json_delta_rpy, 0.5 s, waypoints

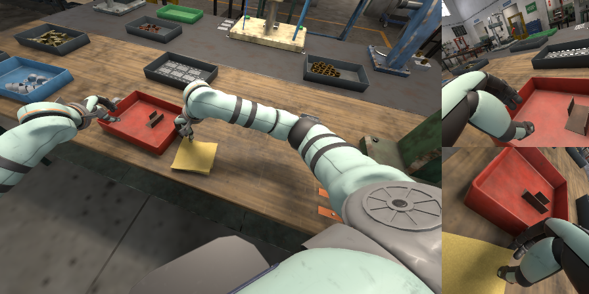R 515 -108 29, -15 -8 -99, 89 42 -17, 22, tips 13 22 105, 18 57 105, 3 56 105. L 629 82 105, 25 -47 -85, -97 -7 -25, 29, tips 13 -19 104, 17 -61 105, 4 -60 105. Camera 133 -33 495, 52 -29 -81, -42 -91 6

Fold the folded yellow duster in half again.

{"right": {"position": {"x": -7.5, "y": -16.3, "z": 20.4}, "rotation": {"roll": 1.3, "pitch": -1.9, "yaw": 5.0}, "grip": 0.38, "thumb": {"thumb_x": 0.0, "thumb_y": -4.5, "thumb_z": 0.0}, "index": {"index_x": 0.0, "index_y": 4.3, "index_z": 0.0}, "middle": {"middle_x": 0.0, "middle_y": 5.0, "middle_z": 0.0}}, "left": {"position": {"x": -0.2, "y": -0.1, "z": 0.1}, "thumb": {"thumb_x": 0.2, "thumb_y": -0.3, "thumb_z": -0.2}, "index": {"index_x": 0.0, "index_y": -0.1, "index_z": 0.0}, "middle": {"middle_x": 0.0, "middle_y": -0.1, "middle_z": 0.0}}}
